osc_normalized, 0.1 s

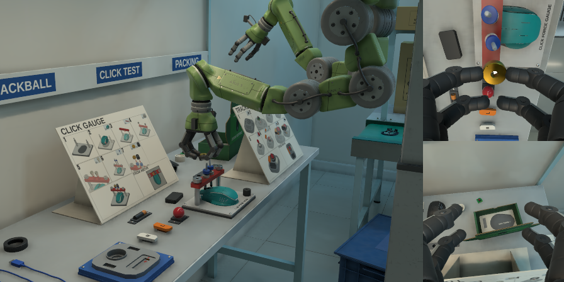R 603 -352 428, 67 -6 -74, -9 -100 0, 74, tips 18 -45 146, 18 45 147, -18 45 147, -18 -45 147. L 482 207 156, 1 -1 -100, -100 0 -1, 21, tips 19 19 131, 18 -18 131, -18 -12 129, -18 12 129. Base. Camera -142 1380 562, 43 -86 -25, -89 -45 1

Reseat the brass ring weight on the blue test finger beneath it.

[0.000, 0.000, 0.000, 0.000, 0.000, 0.000, -0.18, 0.000, 0.000, 0.000, 0.000, 0.000, 0.000, 0.000, 0.000, 0.000, 0.000, 0.000, 0.000, 0.001, -0.035, -0.031, 0.012, 0.026, 0.000, 0.90, 0.000, 0.007, 0.001, 0.000, 0.000, 0.000, 0.000, 0.000, 0.000, 0.000, 0.000, 0.000, 0.000, 0.000, 0.000]
